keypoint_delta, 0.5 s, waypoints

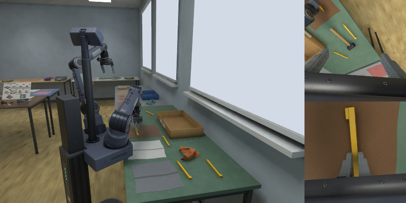R -142 665 1557, 4 97 -24, -98 0 -18, 11. L -399 158 1704, 14 96 24, -87 0 49, 110. Base. Camera 688, 0 25 97, 100 0 0

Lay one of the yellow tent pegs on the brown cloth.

R500504500489500498511500502 L501500500500499500499500498 B500500500
